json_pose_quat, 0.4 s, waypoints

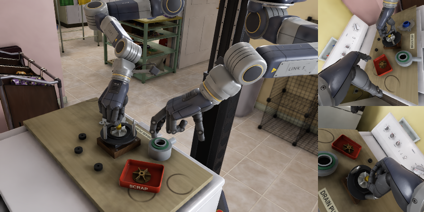R 506 -2 105, 0 0 -100, 88 47 0, 0, tips 18 40 106, 20 51 108, 7 43 71, -10 40 63, -21 39 57. L 493 235 193, 0 -1 -100, -64 77 -1, 96, tips 15 12 123, 24 -105 125, 6 -107 126, -10 -41 66, -21 -40 59. Base. Camera 913 550 567, -64 -59 -49, -71 70 7
{"right": {"position": [0.506, -0.002, 0.105], "rotation": [0.001, 0.515, 0.857, 0.001], "gripper": 0.000, "thumb": [0.018, 0.040, 0.106], "index": [0.020, 0.051, 0.108], "middle": [0.007, 0.043, 0.071], "ring": [-0.010, 0.040, 0.063], "little": [-0.021, 0.039, 0.057]}, "left": {"position": [0.493, 0.235, 0.193], "rotation": [0.000, -0.342, 0.940, -0.003], "gripper": 0.096, "thumb": [0.015, 0.012, 0.123], "index": [0.024, -0.105, 0.125], "middle": [0.006, -0.107, 0.126], "ring": [-0.010, -0.041, 0.066], "little": [-0.021, -0.040, 0.059]}, "base": [0.000, 0.000, 0.000]}

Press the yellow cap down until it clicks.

{"right": {"position": [0.506, -0.001, 0.093], "thumb": [0.018, 0.045, 0.104], "index": [0.020, 0.046, 0.105], "middle": [0.007, 0.044, 0.068], "ring": [-0.010, 0.041, 0.061], "little": [-0.021, 0.040, 0.055]}, "left": {"position": [0.492, 0.235, 0.193], "thumb": [0.015, 0.012, 0.124], "index": [0.024, -0.105, 0.124]}}
